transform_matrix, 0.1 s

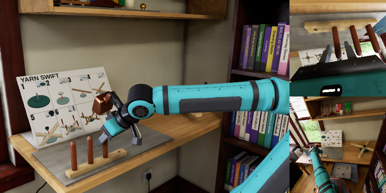R 383 195 90, 65 16 -74, -25 97 0, 42. Camera -299 657 481, 69 -67 -28, -69 -72 2
matrix: -0.717 -0.245 0.652 0.383 -0.184 0.969 0.162 0.195 -0.672 -0.004 -0.740 0.090; gripper: 0.042

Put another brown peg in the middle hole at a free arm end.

matrix: -0.717 -0.241 0.654 0.383 -0.180 0.971 0.159 0.194 -0.673 -0.004 -0.740 0.090
